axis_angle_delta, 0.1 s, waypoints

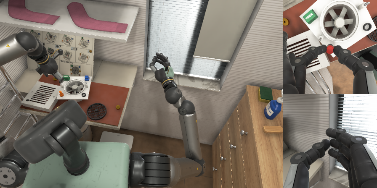R 635 -261 230, 95 30 10, 30 -95 8, 0, tips 0 -8 144, 23 2 146, 0 7 147, -23 2 146. L 535 226 166, 16 -14 -98, -62 -78 1, 10, tips 0 15 144, 23 -82 144, 0 -13 146, -23 -78 145. Base. Camera -184 -181 944, 63 -1 -77, 2 -100 2

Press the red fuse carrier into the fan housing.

right position: 0.0 0.0 0.0; rotation: -0.89 0.43 0.14 0.4; thumb: 0.0 0.2 -0.1; index: 0.0 -0.1 0.0; middle: 0.0 -0.4 -0.1; ring: 0.0 -0.1 0.0
left position: -1.0 -4.1 -0.2; rotation: -0.04 -0.06 -1.00 6.6; gripper: 0.0; thumb: 0.0 -1.3 -0.6; index: 0.0 0.0 0.0; middle: 0.0 2.2 -1.1; ring: 0.0 -0.1 0.0
base: 0.0 0.0 0.0
